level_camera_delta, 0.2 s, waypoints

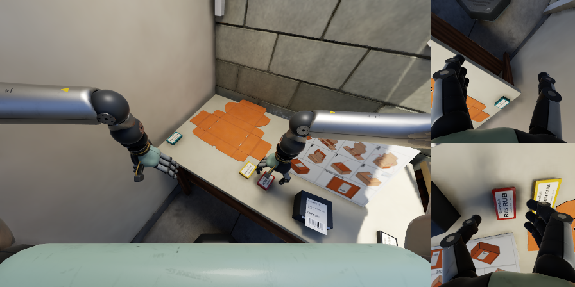R 252 605 292, 0 100 -1, -74 1 67, 81, tips 0 -50 145, 23 49 147, 0 49 147, -23 48 147. L -232 512 263, 1 100 -1, -100 1 -2, 126, tips 0 76 145, 23 -74 147, 0 -74 147, -23 -74 147. Base. Head 0 52. Camera 1494, 0 79 62, 100 0 0

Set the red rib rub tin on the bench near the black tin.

R499536507501499500486t500509500i500492500m500492500r500492500 L500500500500501500500 B500500500
